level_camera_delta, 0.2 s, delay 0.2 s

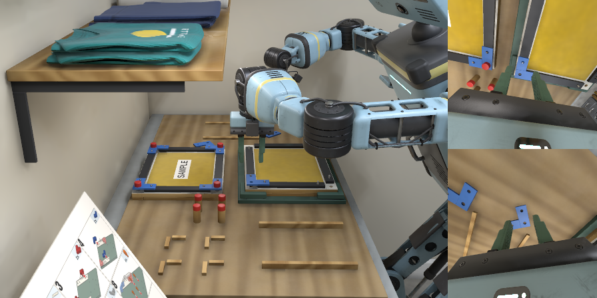R 175 582 1653, 0 100 0, 64 0 -77, 42. L 68 537 1214, 0 100 1, 100 0 -2, 40. Base. Camera 655, 0 39 92, 100 1 0

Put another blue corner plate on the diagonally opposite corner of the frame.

R500540501 L500500500 B500500500
